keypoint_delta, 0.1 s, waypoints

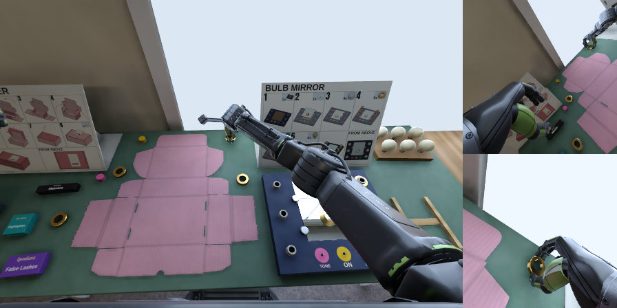R -2 594 561, 0 100 0, 2 0 100, 37, tips 15 21 124, 24 74 125, 6 73 125, -10 40 62, -21 39 56. L -478 268 267, 1 100 0, -20 1 -98, 45, tips 15 -17 125, 23 -76 126, 6 -77 126, -10 -40 66, -22 -39 59. Base. Head 0 52. Camera 608, 0 79 62, 100 0 0

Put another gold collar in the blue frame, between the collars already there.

R500498500501500513500500484t501512497i499492499m500494499r500500496l500500498 L495527495498499492501499506t500504500i500496500m500496500r500500499l501500499 B500500500 E504499
